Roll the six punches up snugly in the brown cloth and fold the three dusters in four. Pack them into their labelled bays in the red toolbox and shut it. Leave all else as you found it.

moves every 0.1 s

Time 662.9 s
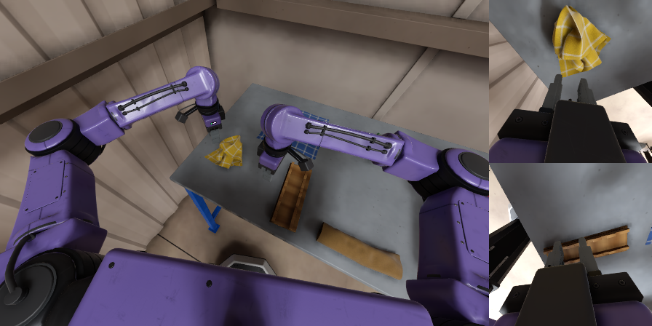C556 R520620322500600500551500586030e598571292 L471620360500600501538500407031e404570310 E509556

R483503507e483503509 L484500490499521500500
R482502507e482504509 L485501490499521500500
R481502506e481503509 L485501490500520501500
R481502506e482502508 L486501491500520501500
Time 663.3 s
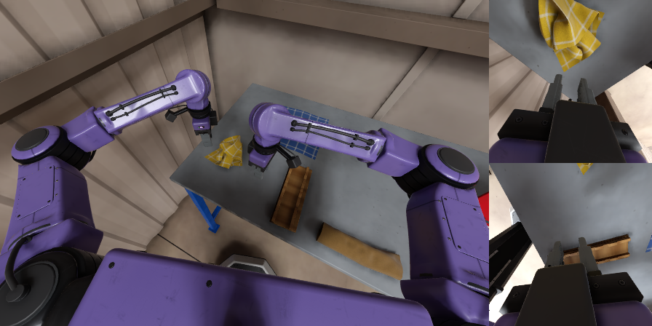C556 R512621324500600500551500586030e591572295 L465620356500600500509500400031e398572307 E509556

R481503505e483502507 L486502491500520500500
R481503505e482502507 L486503491499520500500
R481503505e483503506 L488504492500518500500
R484502505 L489505493500516500500
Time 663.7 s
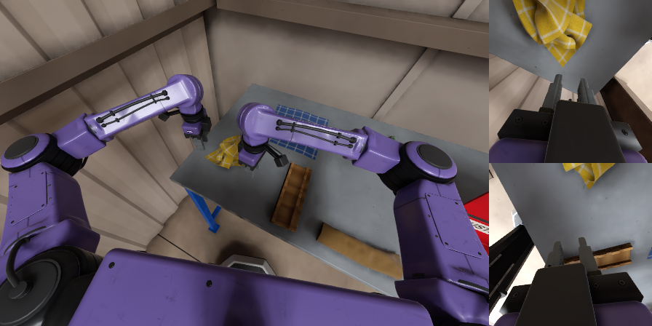C556 R505623326500600500551500586030e585573297 L460622353500600500484500401031e394574303 E509556

R487501505 L492504495500513500500
R491501503 L494503496500509500500
R494501501 L497502497500506500500
hold
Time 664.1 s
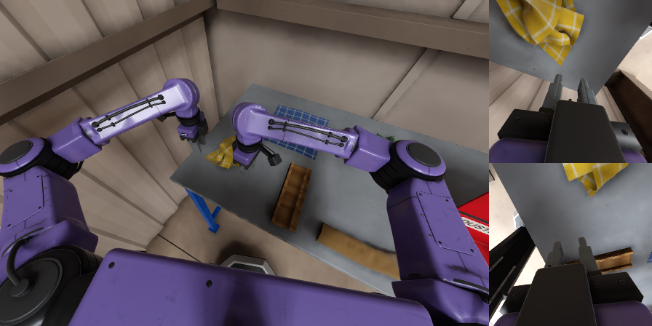C556 R502623327500600500551500586030e581573299 L458623352500600500473500404031e391575301 E509556

hold
R500500500
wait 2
R500501502500500500530 L500500500
R500502504 L501501501500502500500
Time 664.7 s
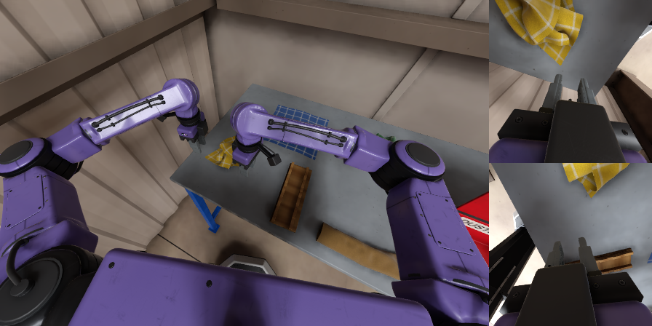C556 R502623328500600500551500586043e580573299 L458623352500600500472500404031e391575301 E509556

R500504507500499500500 L502504503500503500500
R499505510 L504506505500505500500
R498508515500499500500 L505509506500507501500
R498510519500499500500e490510502 L506510508500509500500e507510505
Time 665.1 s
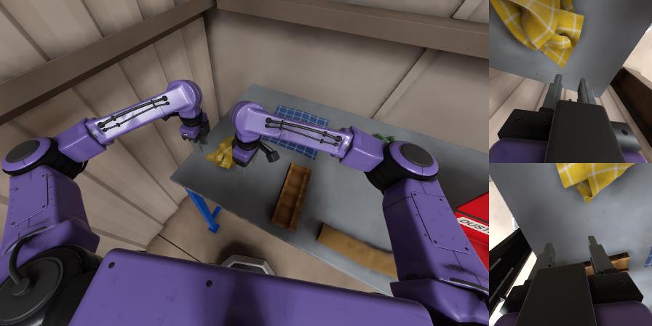C556 R501625331500600500550500586060e579575299 L459625353500600500467500406031e392576302 E509556

R498512522500498500500e488513502 L507512509500510500500
R498512524 L507512510500510500500
R498512524501498500500 L507512510500510500500
R498512522501498500500 L507511508500510500500
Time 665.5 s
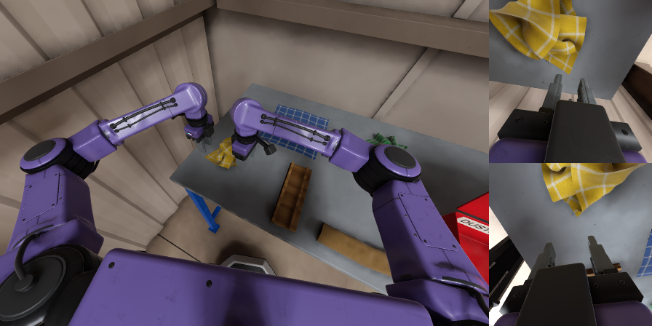C556 R500630341500600500548500588060e574578300 L462630357500600500454500411031e396579304 E509556

R499510518 L506509507500509500500
R499508514500499500500 L504508506501507500500
R499505510 L503505504501504500500
R499503507 L502503502501503500500
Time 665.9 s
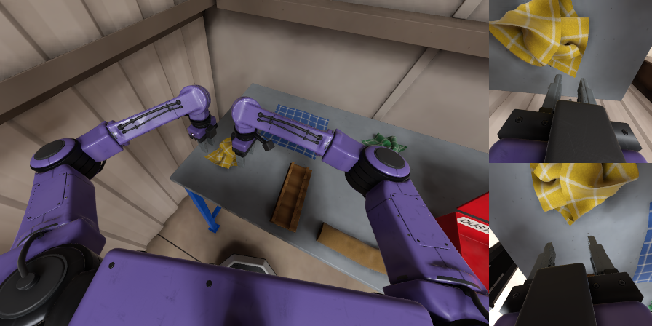C556 R500633346500600499547501588060e570580300 L463633359500600500447500416031e398581306 E509556

L501501501
hold
hold
hold
R499501500500498500493e499506499 L500501499
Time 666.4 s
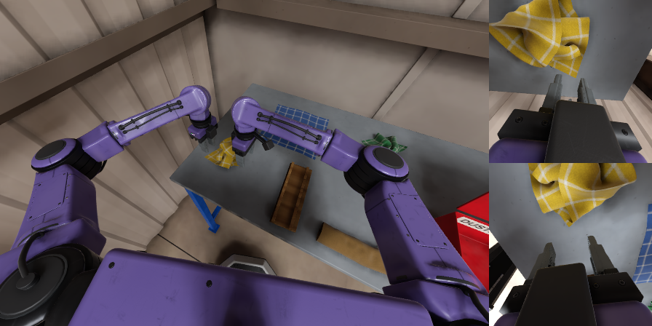C556 R500633346500600500547500588060e570580300 L464633359500600500446500416031e399581306 E509556

R498503500500497500500e498506499 L501503499
R496506500500495500493 L501507498499501500500
R494509500500493500500 L502511498
R491513500500489500493 L503516497499502500500e503511500
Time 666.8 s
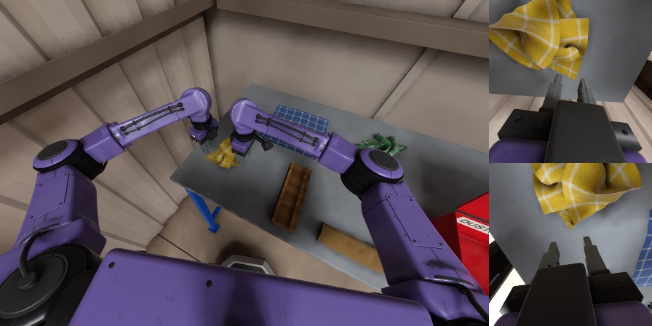C556 R499634347500600500543500590045e568582300 L464635359500600500445500416031e399582306 E509556

R490516500501487500500 L503519497
R491518500501489500493 L503520497500502501500
R493518500500492501500 L502519498
R495516501500496501493 L502516498500501500500
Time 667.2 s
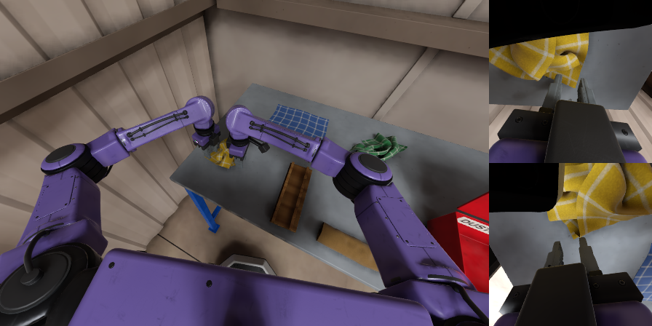C556 R496640346500600500530500595031e565585300 L465641358499600499443499418031e400586306 E509556

R498514501 L501513499
R499512500500500500493e497509498 L500511500
R500511500 L500509500
R499509500500500500493 L500507500
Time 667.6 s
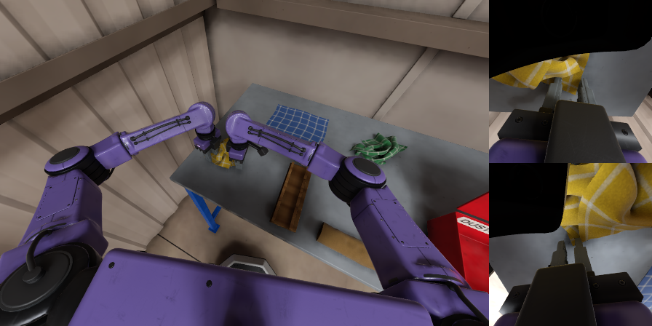C556 R495646347500600499528501596017e564588299 L465647358499600499443499418031e400587306 E509556

R500507501 L500505500
R500505501501500500497 L500503500
L500502500
R500503500500500500497
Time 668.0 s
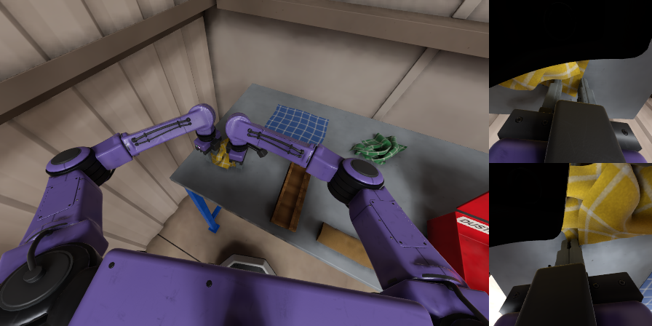C556 R494647347500600500527500596004e563589299 L465648358500600499443499418031e400588306 E509556

hold
hold
hold
L500502501499500500497
L501502503
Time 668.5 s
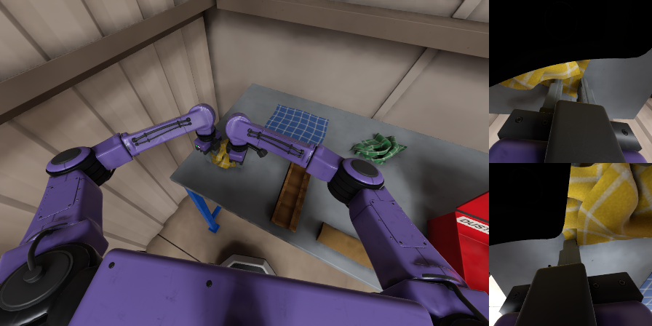C556 R494647347500600500527500596000e563589299 L465648358500600499443499418028e400588306 E509556

L502502504500500500497
L502502504500500500497
L502502504500500500497
L502502504499500500497
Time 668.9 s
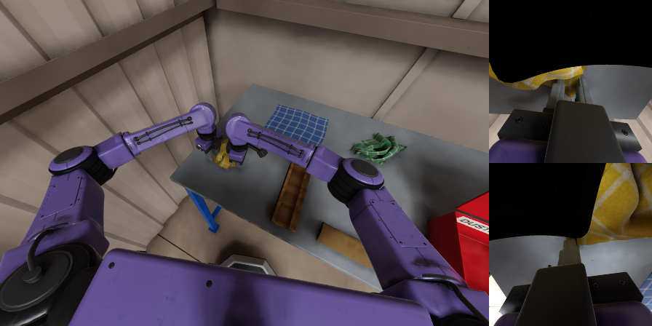C556 R494647347500600500527500596000e563589299 L466648359500600499443499418023e401588307 E509556

L503502504500500500497
L503502503500500500497
L502502502500500500497
L501502501499500500497
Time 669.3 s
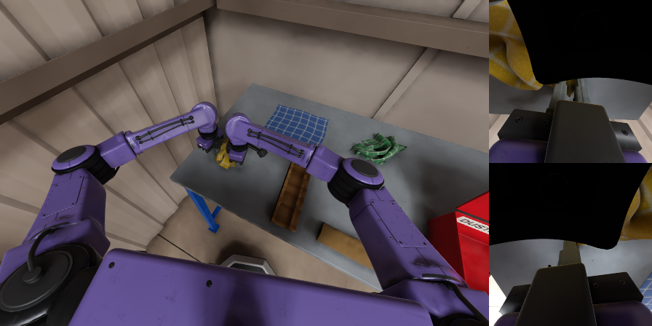C556 R494647347500600500527500596000e563589299 L467648360500600500443499418018e402588307 E509556

L500502501499500500497
L500502501500501500497
L500502500500501500497
L499502500500500500497
